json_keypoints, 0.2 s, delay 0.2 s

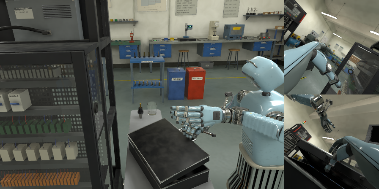R 424 20 162, 46 71 -53, 29 45 85, 60, tips 16 51 128, 25 126 128, 7 127 128, -11 128 123, -28 131 107. L 506 247 460, 84 -52 -16, -55 -78 -31, 108, tips 16 -23 126, 25 -155 127, 7 -155 127, -11 -156 122, -28 -156 103. Camera 592 987 817, 10 -93 -37, -100 -10 -2
{"right": {"points": [369.1, -65.0, 225.7, 412.7, 2.2, 127.8, 435.6, 38.2, 195.2], "thumb": [15.9, 50.7, 127.8], "index": [25.2, 126.4, 127.9], "middle": [6.7, 127.5, 127.6], "ring": [-11.1, 128.1, 122.6], "little": [-27.8, 130.9, 106.6]}, "left": {"points": [406.1, 309.7, 479.1, 471.5, 197.0, 440.3, 541.4, 296.7, 479.9], "thumb": [16.1, -22.8, 126.3], "index": [24.9, -155.3, 127.3], "middle": [6.5, -155.1, 127.3], "ring": [-11.3, -155.8, 122.4], "little": [-28.0, -155.7, 103.1]}}

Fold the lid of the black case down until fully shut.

{"right": {"points": [359.0, -69.8, 186.6, 403.9, 0.9, 91.9, 430.9, 31.0, 160.8], "thumb": [16.9, 50.7, 127.8], "index": [25.1, 126.6, 127.9], "middle": [6.8, 126.9, 127.1], "ring": [-11.1, 127.9, 122.6], "little": [-27.8, 130.8, 106.6]}, "left": {"points": [406.0, 309.8, 479.0, 471.6, 197.1, 440.3, 541.4, 296.8, 479.8]}}
